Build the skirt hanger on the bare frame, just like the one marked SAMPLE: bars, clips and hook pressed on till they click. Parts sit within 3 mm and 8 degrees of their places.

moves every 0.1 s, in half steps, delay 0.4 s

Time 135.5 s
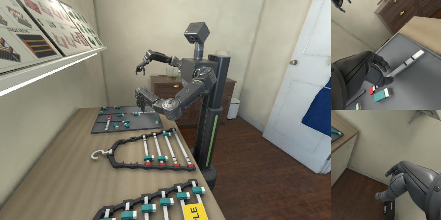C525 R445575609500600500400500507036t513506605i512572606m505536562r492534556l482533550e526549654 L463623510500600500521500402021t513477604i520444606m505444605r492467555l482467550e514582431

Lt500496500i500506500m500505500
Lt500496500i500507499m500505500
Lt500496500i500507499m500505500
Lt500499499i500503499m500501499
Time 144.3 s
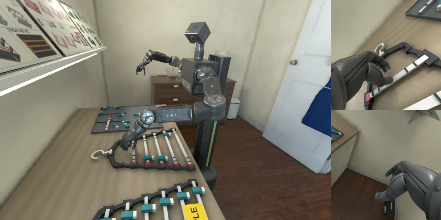C525 R446574609500600499400500507036t513506605i512572606m505536562r492534556l482533550e526549654 L462623401500600500597500525019t511477604i520445606m506445605r492466555l482467550e557565402

L500520496
L500510496t504500501
L500500496
L501492498
L503492499t503499500
Lt502498500
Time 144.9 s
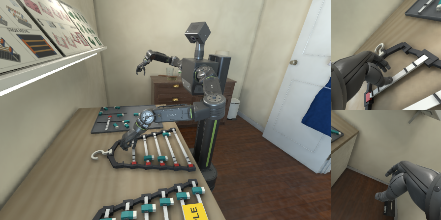C525 R446574609500600499400500507036t513506605i512572606m505536562r492534556l482533550e526549654 L462623401500600500597500525019t511476604i520445606m506445605r492466555l482467550e557564402

Lt499499500
Lt498500500
L502498501
hold
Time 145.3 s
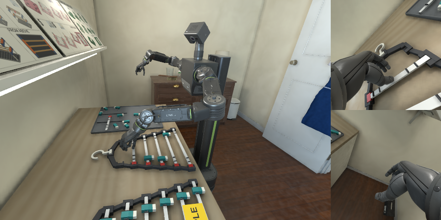C525 R445575609500600500400500507036t513506605i512572606m505536562r492534556l482533550e526549654 L461622401501600500597499525020t514477605i520445606m506445605r492466555l482467550e557564402

L502492501
L501484503t500501500i500499500m500499500
L495470509
L484462521
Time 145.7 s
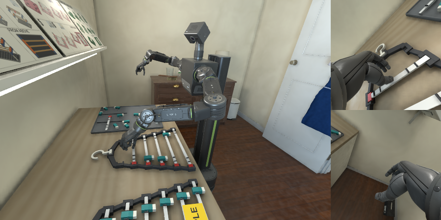C525 R445574609500600500400500507036t513506605i512572606m505536562r492534556l482533550e526549654 L462622401500600500597500525019t513476605i520445606m506445605r492466555l482467550e558563402

L467468546502502501500
L449480570
L433490593504502500500
L420496609504504500500
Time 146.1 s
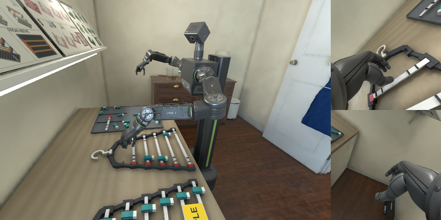C525 R445574609500600500400500507036t513506605i512572606m505536562r492534556l482533550e526549654 L461618401500600500597500525021t513477605i520445606m506444605r492466555l482467550e558563401

L413498621504504502500e399536542
L411498625504504502500e394530550
L410498627504504502500
L409496624504504502500
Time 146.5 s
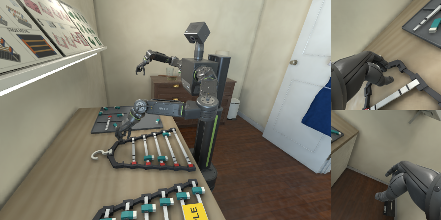C525 R445574609500600500400500507036t513506605i512572606m505536562r492534556l482533550e526549654 L451615414500600502597500524021t513477605i520444606m506444605r492466555l482467550e550566404

L409498624504504502500
L412498623505504503500
L419500615
L429502600503502504500
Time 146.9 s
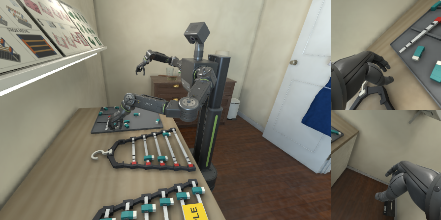C525 R445574609500600500400500507036t513506605i512572606m505536562r492534556l482533550e526549654 L435615436500600504598499521021t513477605i520444606m506444605r492466555l482467550e532572412

L446508576503502504500
L464518551
L482518526
L493516510
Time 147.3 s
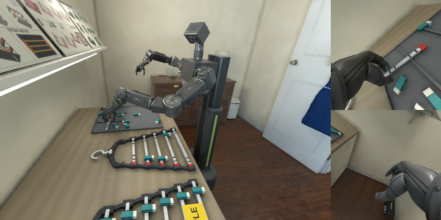C525 R445575609500600500400500507036t513506605i512572606m505536562r492534556l482533550e526549654 L419615458499600506598499519021t513477605i520444606m506444605r492466555l482467550e514575427

Le496496503
hold
L504500497
hold
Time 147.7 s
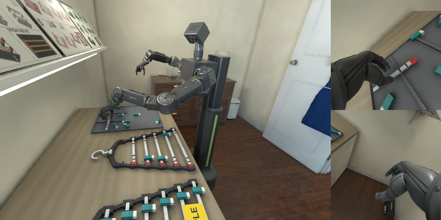C525 R445575609500600500400500507036t513506605i512572606m505536562r492534556l482533550e526549654 L412618467499600507598500518021t513477605i520444606m506444605r492466555l482467550e506576437

hold
hold
hold
hold
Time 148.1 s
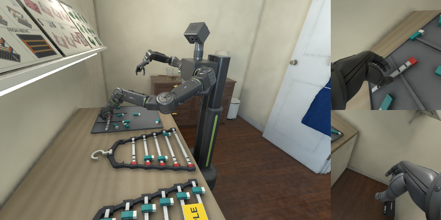C525 R445575609500600500400500507036t513506605i512572606m505536562r492534556l482533550e526549654 L412619467498600507598501518021t513477605i520444606m506444605r492466555l482467550e506576437

L504498497
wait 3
L501504498500502500500
L501510498
L500522500
L500530500
L501526498
L502516496t500495500i499504500m500503500
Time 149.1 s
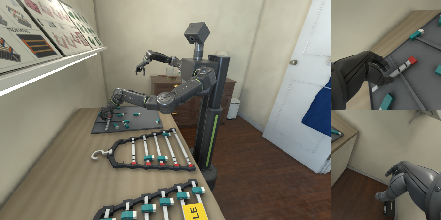C525 R445575609500600500400500507036t513506605i512572606m505536562r492534556l482533550e526549654 L412619467498600507598500518021t513477605i520444606m506444605r492466555l482467550e506576437

L503506499t500493500i499506500m500506500
L503502499i500507500
Lt500494500i500507500m500506500
L503500499t500498499i500502499m500506499
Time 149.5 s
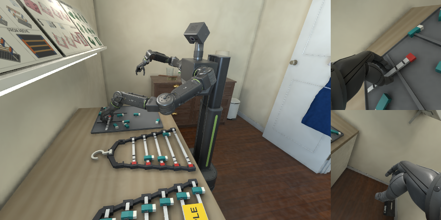C525 R445575609500600500400500507036t513506605i512572606m505536562r492534556l482533550e526549654 L412624467498600507599500517021t513477605i520444606m506444605r492466555l482467550e506578438

Lt500497499i500503499m500502499
Lt500495498i499504499l500500499
Lr500500499
Lr500500498l500500498
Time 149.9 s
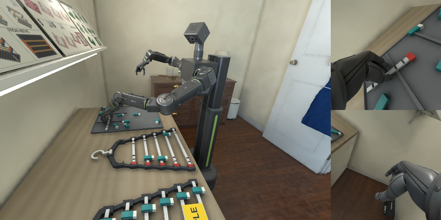C525 R445575609500600500400500507036t513506605i512572606m505536562r492534556l482533550e526549654 L412624467498600507599500517009t513472605i520450606m506450606r492466555l482467550e506578439

L503494499
L504484497
L509464500500496500500
L520448504498490499500
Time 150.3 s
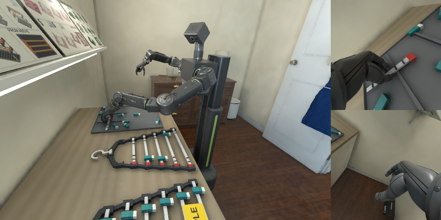C525 R445575609500600500400500507036t513506605i512572606m505536562r492534556l482533550e526549654 L412624467498600507599500517009t513472605i520451606m506450605r492466555l482467549e506578439

L545446513498478499500
L567454522498466499500e514488473
L584470529496458498500e511476470
L594484536497454496500e499436468
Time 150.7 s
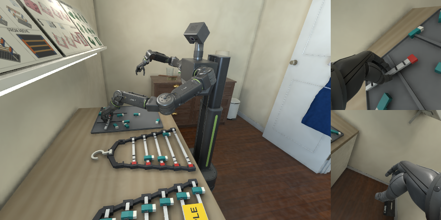C525 R445575609500600500400500507036t513506605i512572606m505536562r492534556l482533550e526549654 L413621467498600507598500519009t512472605i520451606m506450605r492466553l482467548e506578438

L601494540497450496500e475374478
L610500540497444494500e458316503
L618504533497438494500e452300540
L617508523496438491500e458328566
